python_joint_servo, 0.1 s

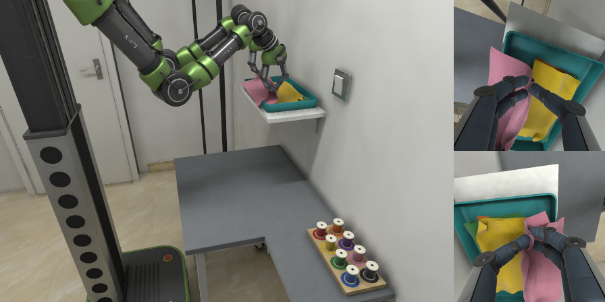R joints -23 28 93 -16 -80 -159, 652 -14 421, 7 0 -100, -100 1 -7, 0, tips 0 -7 143, 12 9 145, -12 9 146. L joints -5 25 100 -12 -82 -165, 662 188 428, 7 -1 -100, 97 21 6, 0, tips 0 8 144, 12 -9 146, -12 -9 146. Torso joints 844. Base. Camera 263 -1042 777, 17 85 -50, 98 -21 -3
right.servo_j([-0.404, 0.493, 1.615, -0.286, -1.389, -2.779])
right.gripper.move(0.000)
right.move_thumb(0.000, -0.007, 0.143)
right.move_index(0.012, 0.009, 0.145)
right.move_middle(-0.012, 0.009, 0.146)
left.servo_j([-0.096, 0.434, 1.738, -0.202, -1.431, -2.872])
left.gripper.move(0.000)
left.move_thumb(0.000, 0.008, 0.144)
left.move_index(0.012, -0.009, 0.146)
left.move_middle(-0.012, -0.009, 0.146)
torso.move(0.844)
base.move(0.000, 0.000, 0.000)

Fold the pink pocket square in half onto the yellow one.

right.servo_j([-0.398, 0.505, 1.556, -0.297, -1.319, -2.771])
right.move_thumb(0.000, -0.002, 0.141)
right.move_index(0.012, 0.006, 0.143)
right.move_middle(-0.012, 0.005, 0.144)
left.servo_j([-0.095, 0.448, 1.670, -0.203, -1.351, -2.868])
left.move_thumb(0.000, 0.001, 0.141)
left.move_index(0.012, -0.003, 0.144)
left.move_middle(-0.012, -0.003, 0.144)
